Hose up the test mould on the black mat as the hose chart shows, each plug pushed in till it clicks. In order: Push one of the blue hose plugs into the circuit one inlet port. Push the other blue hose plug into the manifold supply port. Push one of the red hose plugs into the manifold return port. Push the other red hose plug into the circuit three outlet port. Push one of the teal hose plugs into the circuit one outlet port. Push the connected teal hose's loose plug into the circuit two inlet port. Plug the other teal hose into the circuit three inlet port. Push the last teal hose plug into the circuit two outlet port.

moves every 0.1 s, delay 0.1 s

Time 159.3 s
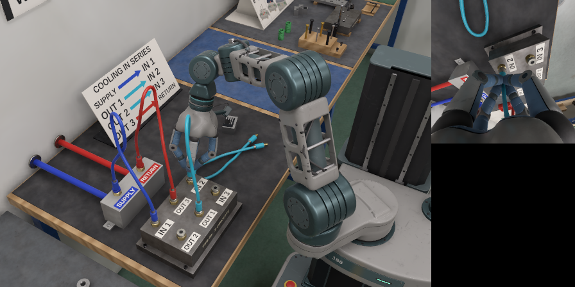C543 R485713456483594472493470405006t500489656i511500655m500514657r486500657e539628426

R499516498r507500497
R498517498
hold
hold
hold
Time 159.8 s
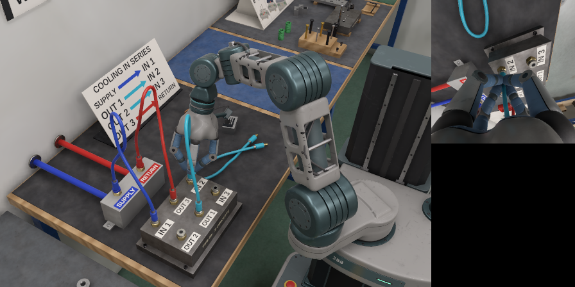C543 R485715455483594472493470405007t500489656i511500655m500515657r486500656e539628426

R498508499
R498504499
R498501499
R499498499
R499498499
hold
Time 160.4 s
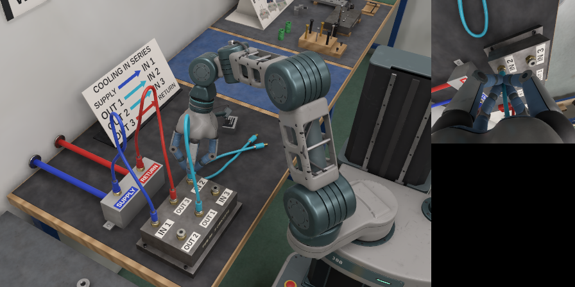C543 R485714455483594472492470405007t500488656i511500655m500515657r486500657e539628426

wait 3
Rt500501499i498500499m500493497r506500497
Rt500495500i505500501m500501499r499500499
R499499500t500488501i513500502m500509500r491500500
Rt500486501i515500502m500511500r488500500
Rm500511500r489500501
